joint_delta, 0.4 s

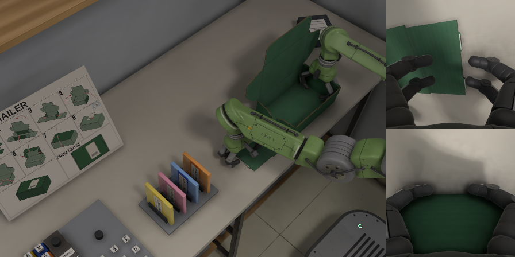R joints -9 6 32 58 40 -117 -133, 528 -124 0, 0 1 -100, -100 -2 0, 48, tips 19 -32 131, 18 32 131, -18 32 130, -18 -31 131. L joints 18 10 30 56 59 -128 -70, 515 283 17, -4 -25 -97, 17 95 -25, 49, tips 18 32 131, 18 -32 130, -18 -32 131, -18 32 131. Torso joints 751. Base. Camera 23 961 1237, 44 -41 -80, -68 -73 0

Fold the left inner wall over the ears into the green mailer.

R495508483490481522494501t500499501i500501500m500497504r500491504 L502508482492489521482499t500500500i500500500m500500500r500500500 T499
